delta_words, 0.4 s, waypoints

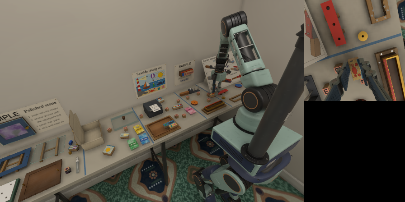R 454 653 973, 0 100 1, 39 1 -92, 27. Base. Camera 1519, -6 58 81, 99 11 0

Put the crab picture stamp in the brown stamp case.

R left 53 up 45 near 41 ccw 22 close 6 B500500500
